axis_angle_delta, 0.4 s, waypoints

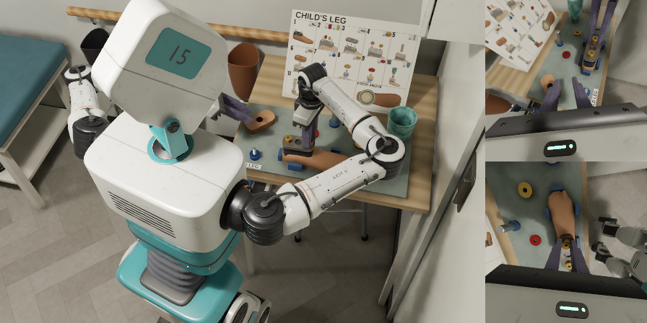R 477 -146 121, 0 0 -100, -100 2 0, 21. L 462 58 146, 45 -54 -71, -77 -64 0, 32. Base. Camera -400 -527 1285, 49 35 -80, 51 -86 -7

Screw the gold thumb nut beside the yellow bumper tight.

right position: 0.0 0.0 0.1; rotation: 0.00 0.00 1.00 11.0; gripper: 3.2
left position: 0.0 0.0 -0.1
base: 0.0 0.0 0.0
